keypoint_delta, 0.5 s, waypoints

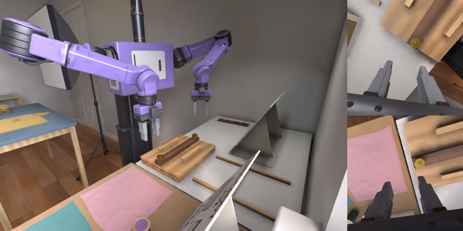R -98 270 586, 0 100 0, 70 0 71, 46. L 134 272 843, 0 100 0, -95 0 31, 46. Base. Camera 1239, -1 32 95, 100 3 0

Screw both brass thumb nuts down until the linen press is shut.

R500497499499500499499500499 L502497500500500501500500501 B500500500
